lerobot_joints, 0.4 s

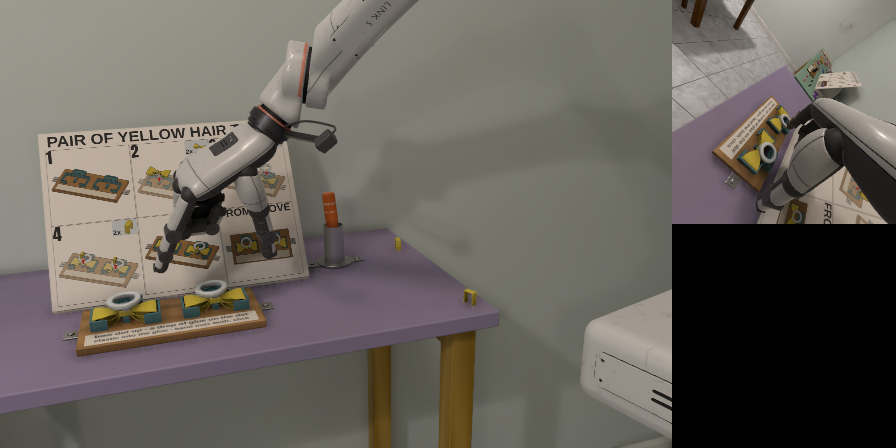R joints -20 41 86 44 41 -118, 690 346 86, 22 0 -97, 13 99 3, 96, tips 23 -13 176, 21 148 176, 9 62 105, -14 57 94, -30 55 85. Torso joints 527. Base. Camera -153 652 393, 82 -50 -29, -53 -85 -3
{"j1.pos": -20.1, "j2.pos": 40.9, "j3.pos": 86.2, "j4.pos": 43.8, "j5.pos": 41.3, "j6.pos": -118.4, "grip.pos": 71, "thumb_x.pos": 23.1, "thumb_y.pos": -13.0, "thumb_z.pos": 175.8, "index_x.pos": 21.3, "index_y.pos": 147.8, "index_z.pos": 176.3, "middle_x.pos": 9.1, "middle_y.pos": 61.8, "middle_z.pos": 105.1, "ring_x.pos": -13.8, "ring_y.pos": 56.9, "ring_z.pos": 94.2, "little_x.pos": -30.1, "little_y.pos": 55.1, "little_z.pos": 84.8, "t1.pos": 526.5, "forward.pos": 0.0, "left.pos": 0.0, "turn_left.pos": 0.0}

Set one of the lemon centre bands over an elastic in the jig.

{"j1.pos": -19.2, "j2.pos": 37.5, "j3.pos": 90.8, "j4.pos": 48.8, "j5.pos": 39.5, "j6.pos": -120.9, "grip.pos": 68, "thumb_x.pos": 20.9, "thumb_y.pos": -9.7, "thumb_z.pos": 177.2, "index_x.pos": 21.5, "index_y.pos": 140.3, "index_z.pos": 178.1, "middle_x.pos": 8.3, "middle_y.pos": 61.5, "middle_z.pos": 104.7, "ring_x.pos": -13.8, "ring_y.pos": 57.0, "ring_z.pos": 94.1, "little_x.pos": -29.8, "little_y.pos": 55.1, "little_z.pos": 84.8, "t1.pos": 526.7, "forward.pos": -0.2, "left.pos": 0.1, "turn_left.pos": 0.0}
